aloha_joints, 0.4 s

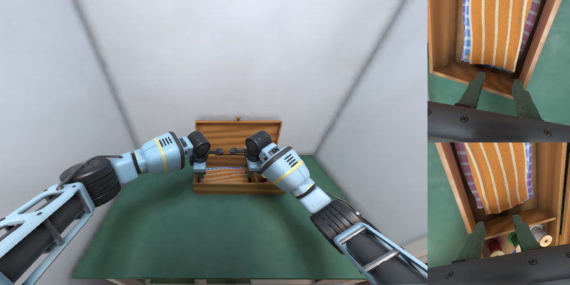R joints 57 16 -40 80 33 -99 -58, 565 -165 125, 22 -1 -98, 97 5 22, 45. L joints 82 13 -84 70 63 -80 -32, 559 55 120, 20 0 -98, -98 1 -20, 45. Torso joints 510. Base. Head 0 38. Camera 109 0 648, 79 0 -62, 0 -100 0
[1.423, 0.223, -1.461, 1.226, 1.102, -1.396, -0.562, 0.41, 0.999, 0.279, -0.706, 1.392, 0.576, -1.723, -1.010, 0.41, 0.510, 0.000, 0.000, 0.000, -0.002, 0.663]

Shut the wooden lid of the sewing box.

[1.458, 0.255, -1.478, 1.320, 1.101, -1.413, -0.492, 0.41, 1.053, 0.321, -0.752, 1.501, 0.576, -1.708, -1.158, 0.41, 0.510, 0.000, 0.000, 0.000, -0.004, 0.663]
